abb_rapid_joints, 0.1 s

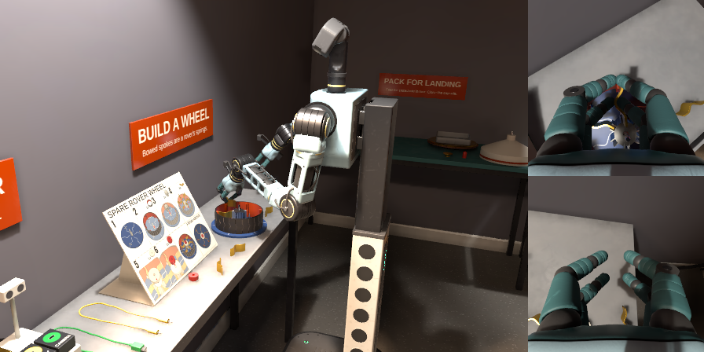R joints 19 82 -50 131 18 -61 154, 455 -339 166, 65 -17 -74, 0 -97 23, 20, tips 19 -18 131, 19 18 131, -19 18 131, -19 -18 131. L joints 3 -1 -31 105 5 -69 87, 475 -29 113, 50 -40 -77, -58 -81 4, 0, tips 19 7 131, 19 -7 130, -19 -9 131, -19 8 131. Torso joints 796. Base. Camera -266 1591 762, 32 -90 -30, -94 -34 2
T_ROB_R: MoveAbsJ [19.1,81.6,-50.2,131.1,18.3,-60.9,153.7], vmax, fine, tool0;
T_ROB_R: g_MoveTo 19.8;
T_ROB_R: Set_thumb [18.6,-18.1,130.7];
T_ROB_R: Set_index [18.6,17.9,130.7];
T_ROB_R: Set_middle [-18.6,17.8,131.2];
T_ROB_R: Set_ring [-18.6,-17.6,130.7];
T_ROB_L: MoveAbsJ [3.3,-1.4,-31.3,105.2,5.3,-69.3,86.8], vmax, fine, tool0;
T_ROB_L: g_MoveTo 0.0;
T_ROB_L: Set_thumb [18.6,6.9,130.6];
T_ROB_L: Set_index [18.6,-6.6,130.3];
T_ROB_L: Set_middle [-18.6,-8.9,131.1];
T_ROB_L: Set_ring [-18.6,8.3,131.4];
Set_torso [795.8];
Set_base [0.0,0.0,0.0];

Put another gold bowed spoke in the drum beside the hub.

T_ROB_R: Set_thumb [19.1,-17.9,130.2];
T_ROB_R: Set_index [18.6,18.7,130.9];
T_ROB_R: Set_middle [-18.6,18.2,131.3];
T_ROB_L: MoveAbsJ [3.4,-1.5,-31.2,104.2,5.4,-68.4,86.6], vmax, fine, tool0;
T_ROB_L: Set_thumb [18.6,5.4,130.1];
T_ROB_L: Set_index [18.6,-4.1,129.1];
T_ROB_L: Set_middle [-18.6,-3.1,128.8];
T_ROB_L: Set_ring [-18.6,2.4,129.1];
Set_base [0.0,0.2,0.0];
